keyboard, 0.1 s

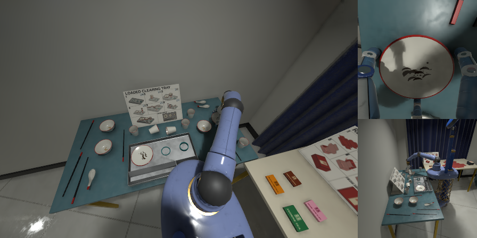R 353 803 649, 1 100 -1, -100 1 3, 142, tips 0 -87 144, 75 43 144, -75 43 144. Base. Camera 1600, 0 78 63, 100 0 0

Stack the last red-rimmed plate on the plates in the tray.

> thumb 0 6 3 index -4 -2 2 middle 3 -2 2
